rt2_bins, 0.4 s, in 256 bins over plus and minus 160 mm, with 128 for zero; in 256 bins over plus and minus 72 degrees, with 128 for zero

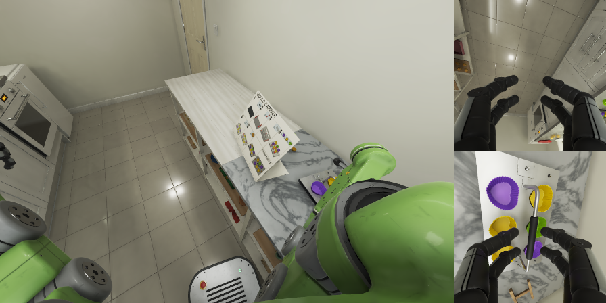R 236 -567 132, 0 -39 -92, 15 -91 39, 34, tips 18 -25 146, 18 25 146, -18 25 146, -18 -25 146. L 555 565 325, 27 21 -94, -47 88 6, 38, tips 18 27 146, 18 -27 147, -18 -26 146, -18 26 146. Base. Head -17 49. Camera 107 -21 688, 63 -19 -75, -29 -96 0

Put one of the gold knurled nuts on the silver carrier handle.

0 177 117 136 143 146 200 185 128 128 128 128 128 128 128 128 128 128 128 128 128 128 128 128 128 128 178 128 128 128 128 128 128 128 128 128 128 128 128 128 128 128 128 128
